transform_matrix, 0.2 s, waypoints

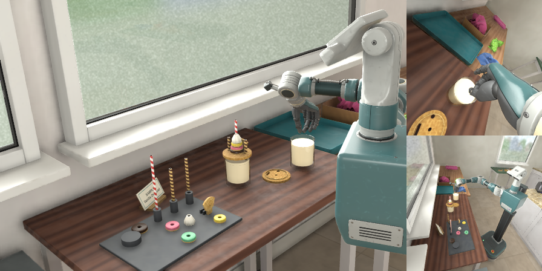R 365 -648 152, 3 -1 -100, -31 -95 0, 19, tips 16 42 124, 21 102 125, 4 50 125, -13 62 122, -29 64 110. Base. Camera -36 1010 816, 40 -84 -37, -91 -41 -6
matrix: 0.952 -0.305 0.033 0.365 -0.305 -0.952 -0.015 -0.648 0.036 0.004 -0.999 0.152; gripper: 0.019; thumb: 0.016 0.042 0.124; index: 0.021 0.102 0.125; middle: 0.004 0.050 0.125; ring: -0.013 0.062 0.122; little: -0.029 0.064 0.110
base: 0.000 0.000 0.000

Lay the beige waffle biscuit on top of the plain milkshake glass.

matrix: 0.952 -0.302 0.037 0.365 -0.302 -0.953 -0.010 -0.647 0.038 -0.002 -0.999 0.152; gripper: 0.016; thumb: 0.015 0.043 0.124; index: 0.021 0.094 0.126; ring: -0.013 0.051 0.122; little: -0.028 0.053 0.109
